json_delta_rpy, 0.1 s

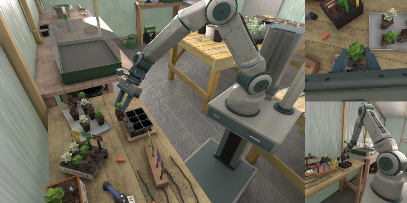R 552 -349 156, 63 1 -78, 2 -100 0, 36. Camera 861 200 682, -53 -57 -63, -74 67 1

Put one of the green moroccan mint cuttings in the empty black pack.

{"arm": {"position": {"x": -14.0, "y": 5.8, "z": -1.0}, "rotation": {"roll": -0.1, "pitch": -0.1, "yaw": 3.7}, "grip": 0.30}}
